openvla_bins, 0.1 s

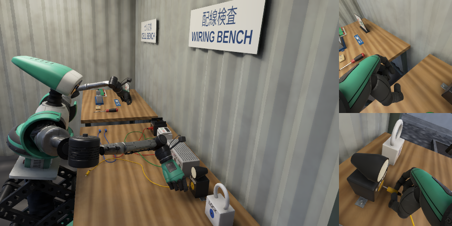R 59 318 976, 30 86 40, 34 30 -89, 1, tips 19 35 107, 19 56 108, 7 45 63, -10 43 56, -22 42 51. L -275 -62 1659, 38 88 27, -2 30 -95, 15, tips 17 -26 107, 17 -68 108, 6 -44 74, -10 -40 66, -21 -39 59. Base. Camera 625, 5 -95 -30

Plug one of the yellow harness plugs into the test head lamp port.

129 128 128 128 128 128 0 128 128 128 128 128 128 128 128 128 128 128 128 128 128 128 128 128 128 128 128 128 41 128 128 128 128 128 128 128 128 128 128 128 128 128 128 128 128 128 128
